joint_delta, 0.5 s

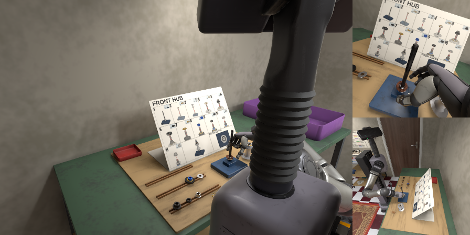R joints 144 134 62 115 -94 -76 17, 352 -415 85, 18 50 -85, 94 -34 0, 34, tips 13 7 104, 13 70 106, 6 36 63, -8 33 55. Torso joints 732. Base. Camera -52 297 549, 67 -65 -37, -70 -72 -1

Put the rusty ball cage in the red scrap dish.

R502517473513480520501490t500505500i500496500m500500500r499500500
